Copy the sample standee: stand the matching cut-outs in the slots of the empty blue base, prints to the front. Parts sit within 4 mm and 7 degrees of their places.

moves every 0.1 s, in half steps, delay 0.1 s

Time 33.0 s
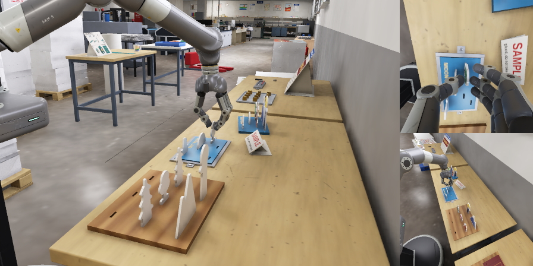C519 R511583533508600498595492469012t500483674i530522678m500518677r470522678e426476491

R480446436t500496501m500502501
R473460413
R468476402
R467488400
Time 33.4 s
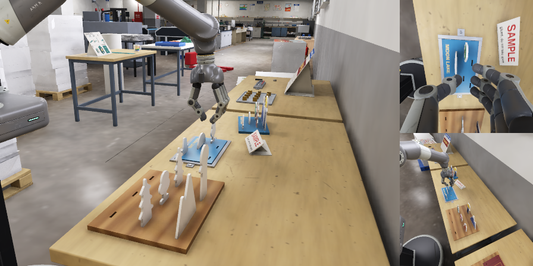C519 R506573518508600498595491469018t500478675i530521678m500520678r470521678e420464484

R466490399499500503500m500501500
R466492399
R467492400
R466492399
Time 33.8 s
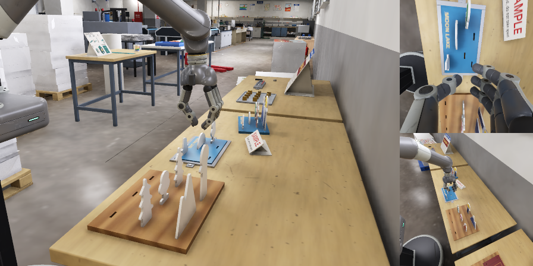C519 R499571496508600498595492469019t500478675i530521678m500520678r470521678e413454472

R466492399
R466492399501502502500
R467492400
R467492400499500503500
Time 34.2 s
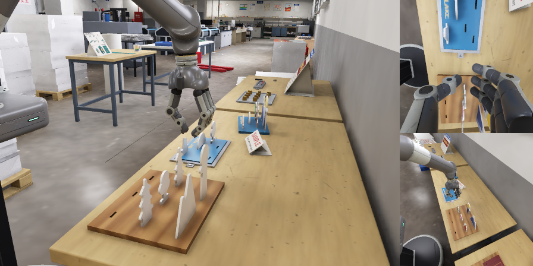C519 R492569474508600498594492468019t500478675i530521678m500521678r470521678e406447462

R466490399
R466490399
R466492399
R466494399
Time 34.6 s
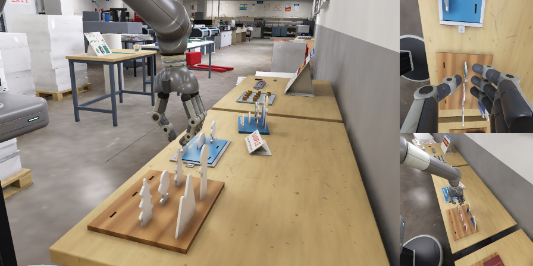C519 R484567452507600498595493468019t500478675i530521678m500521678r470521678e399442454

R469492400
R467492400499502503500
R467492400
R467494400
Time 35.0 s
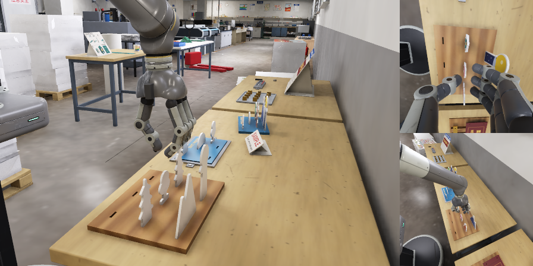C519 R477566429506600498594493468019t500478675i530521678m500521678r470521678e394440447

R469494404
R473500417
R477506435
R484512459
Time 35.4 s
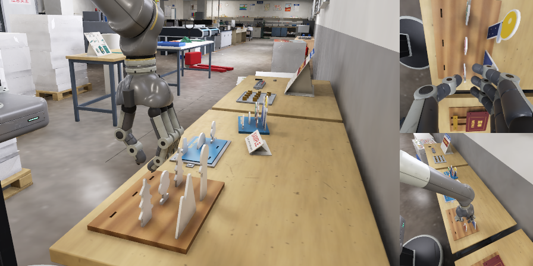C519 R471565410506600498594494468019t500478675i530521678m500521678r470521678e391439441

R492514479
R498510492
hold
hold
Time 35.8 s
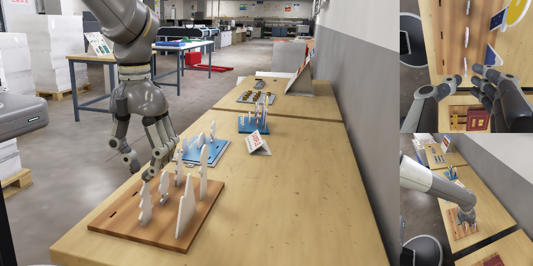C519 R469568405506600498594494468019t500478675i530521678m500521678r470521678e392440439

hold
R500512500
R500528500
R500546500
R501554502
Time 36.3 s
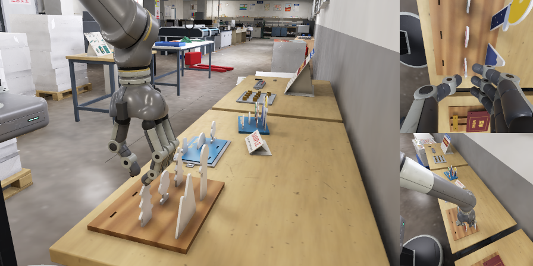C519 R469570405506600498594494468019t500478675i530521678m500521678r470521678e393441438

R500546500
R498530501
R498512501
R498504501
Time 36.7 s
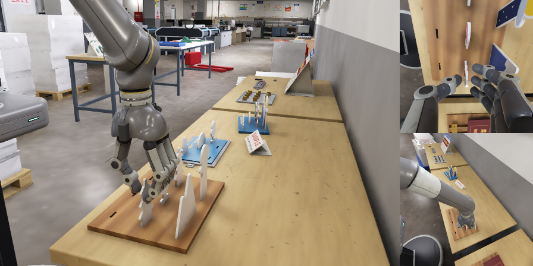C519 R469580406506600498594494468019t500478675i530521678m500521678r470521678e398444436

R500500500
hold
Rt500503501m500498500
Rt500507498m500495498
Rt500507498m500495498
Rt500507498m500495498
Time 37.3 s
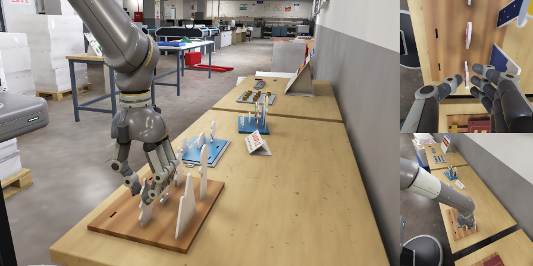C519 R469580406506600498594494468015t500480676i530521678m500519677r470521678e398444436

Rt500506498m500495498
Rt500506499m500495498
Rt500506499m500495498
Rt500505499m500495498
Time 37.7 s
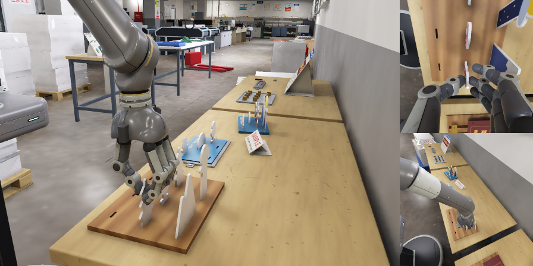C519 R469580406506600498594494468003t500487673i530521678m500513675r470521678e398444436

Rt500505499
Rt500506499
hold
hold
Rt500504498m500493497
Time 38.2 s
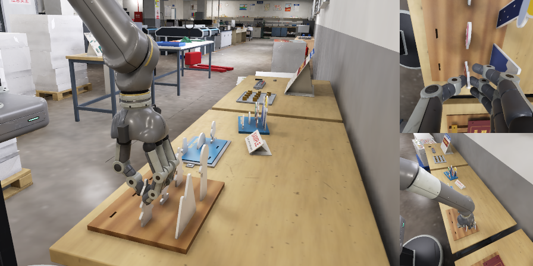C519 R469580406506600498594494468001t500490674i530521678m500514675r470521678e398444436

hold
R500492500
R500484500
R500474500
R500468500
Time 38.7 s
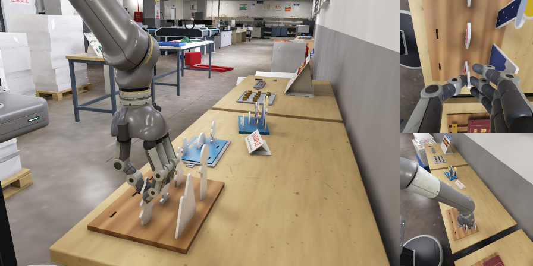C519 R469579406506600498594494468001t500490674i530521678m500514675r470521678e397444436

R500478500
hold
hold
R500480500
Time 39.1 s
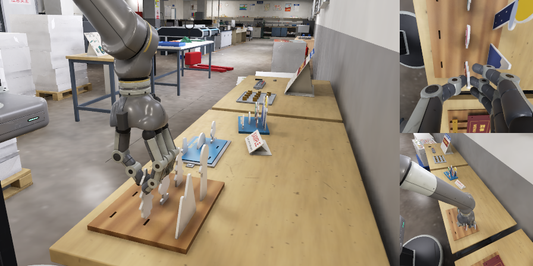C519 R469574406506600498594494468001t500490674i530521678m500514675r470521678e395442437

R500454500
R500424500
R503406505
R508402525
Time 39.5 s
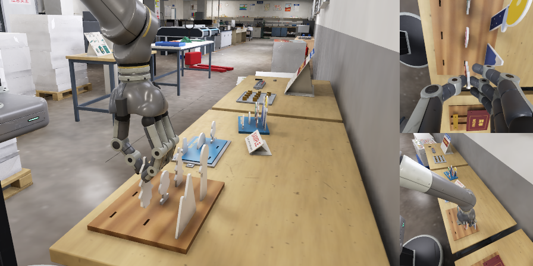C519 R469565406506600498594493468001t500490674i530521678m500514675r470521678e390440439

R516410550
R526440576
R532472593
R535494603
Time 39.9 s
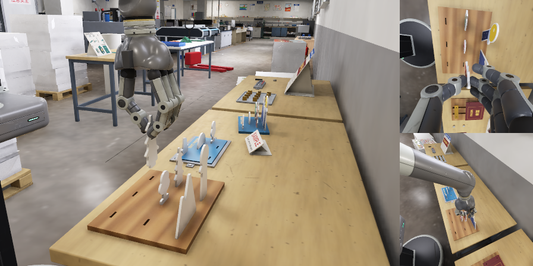C519 R473546418506600497594493468001t500490674i530521678m500514675r470521678e383436446

R536502605
R537506607
R537508607
R536508605
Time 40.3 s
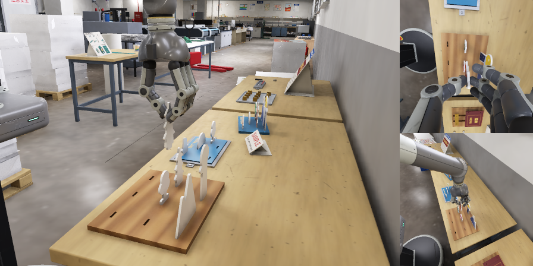C519 R480546439506600497594494468001t500490674i530521678m500514675r470521678e387437450

R534506606
R533506604
R535508603501498497500
R536506605
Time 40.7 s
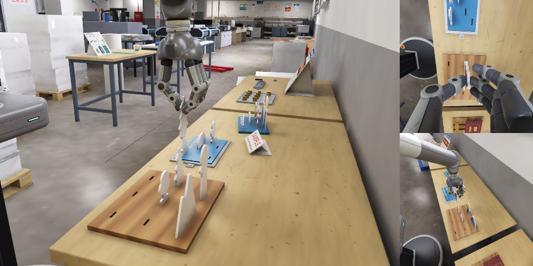C519 R488548462505600497594494468001t500490674i530521678m500514675r470521678e394440456

R533506604
R533508604
R536510605
R535524599
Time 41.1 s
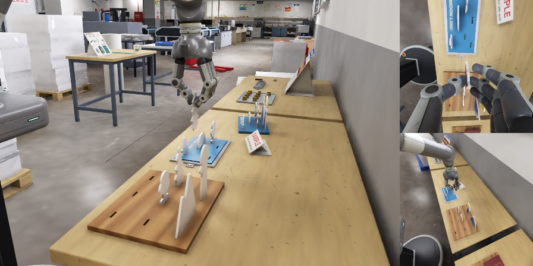C519 R495550485506600497595493468001t500490674i530521678m500514675r470521678e402445463

R530544590
R522568567
R514586542
R507586519
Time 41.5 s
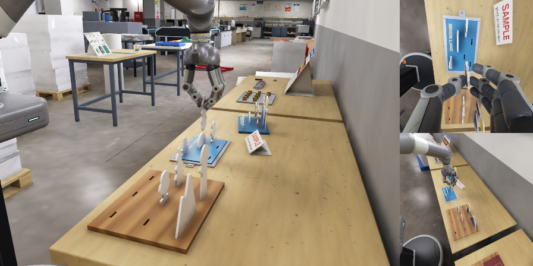C519 R502559505506600497595494468001t500490674i530521678m500514675r470521678e413453472

R502574504
R499554498
R498534496
R499514498
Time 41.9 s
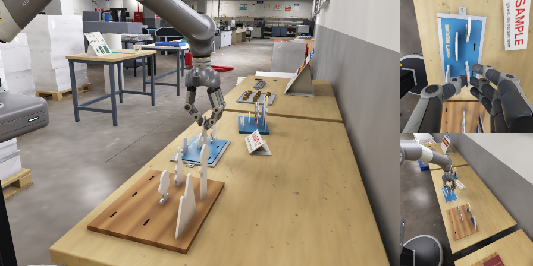C519 R503575508506600497595493468001t500490674i530521678m500514675r470521678e418460475

R499504498
hold
hold
R499502498
R499506498
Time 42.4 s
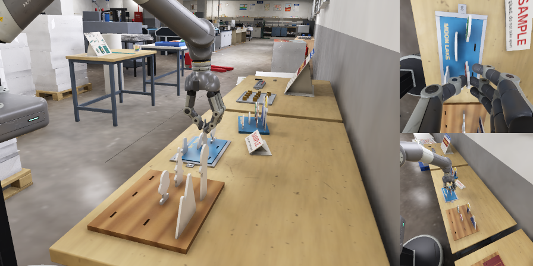C519 R503577507507600498595493468001t500490674i530521678m500514675r470521678e419460475

R499508498
R500510500
R500512500
R500516500
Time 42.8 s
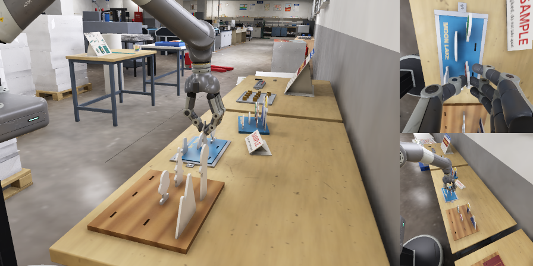C519 R503579507507600498595493468000t500490674i530521678m500514675r470521678e419461475

hold
R500508500
hold
hold
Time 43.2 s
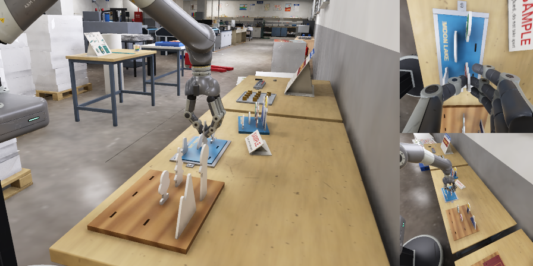C519 R503581507507600498595493468000t500490674i530521678m500514675r470521678e420461475

hold
R500496500
R500490500
hold
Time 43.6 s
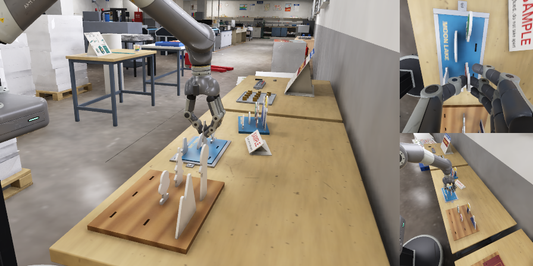C519 R503580507507600498595493468000t500490674i530521678m500514675r470521678e420461475

R500496500
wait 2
R500500500
R498504501
R498508501
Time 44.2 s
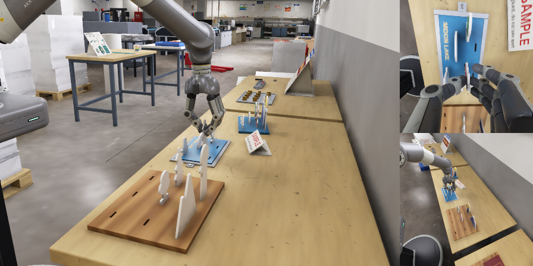C519 R503580507507600498595493468001t500490674i530521678m500514675r470521678e420461475

R500510500
R502512499499500503500
R502514499
R500510500
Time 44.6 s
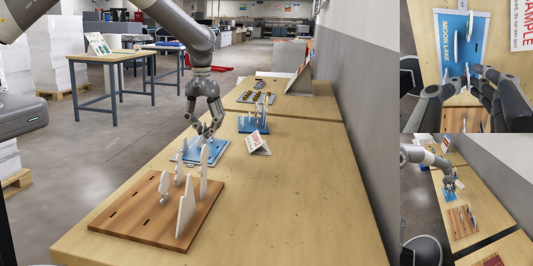C519 R503582507505600497595494468001t500490674i530521678m500514675r470521678e421462475

hold
hold
hold
Rt500502499m500497499
Rt500499500m500499500
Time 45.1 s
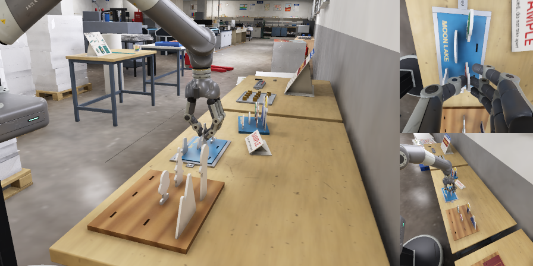C519 R503583507505600497595494468002t500490674i530521678m500515675r470521678e421463475

Rt500498500i500502500m500501500r500502500
Rt500497500i500503500m500503500r500503500
R500498500i500502500m500503500r500502500
R500492500t500498500i500499500r500499500
R501478497t500493501i500497500m500502501r500497500
R500462491t500492501m500501502
